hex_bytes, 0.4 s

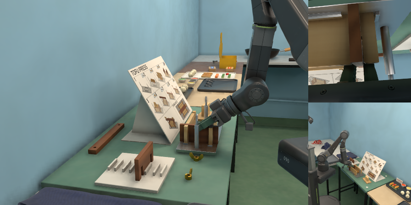R 142 369 1014, -77 60 22, -28 0 -96, 11. Base. Camera 438, -1 26 97, 100 3 0

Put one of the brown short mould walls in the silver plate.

8038037FE800800800C7A800800800
